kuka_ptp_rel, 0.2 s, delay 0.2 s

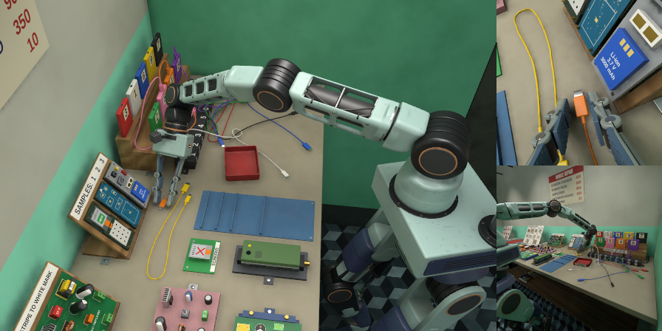R joints 33 79 -18 47 58 76 53, 616 -276 24, 29 56 -78, 89 -46 0, 26. Torso joints 398. Base. Camera 547 647 1044, -13 -69 -71, -98 18 0

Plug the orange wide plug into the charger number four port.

PTP_REL {A1 -0.05, A2 -0.11, A3 0.00, A4 0.20, A5 0.01, A6 -0.08, A7 -0.08}
GRIP(0.0)
